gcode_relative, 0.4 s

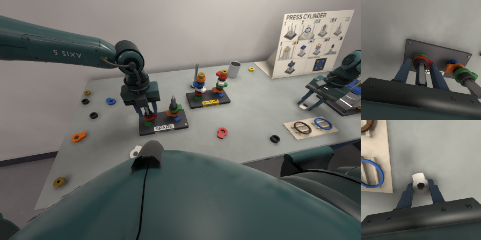R 372 -673 14, 1 2 -100, 95 32 1, 37. L 418 48 73, 1 -1 -100, 0 -100 1, 46. Base. Head -11 53. Camera 102 -15 426, 58 -12 -80, -20 -98 0

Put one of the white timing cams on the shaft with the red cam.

T1 G91 G1 X1.4 Y21.9 Z20.5 A-0.1 B-0.3 C4.6 S0.0
T2 G91 G1 X0.2 Y0.4 Z34.4 A0.0 B0.0 C1.5 S46.0
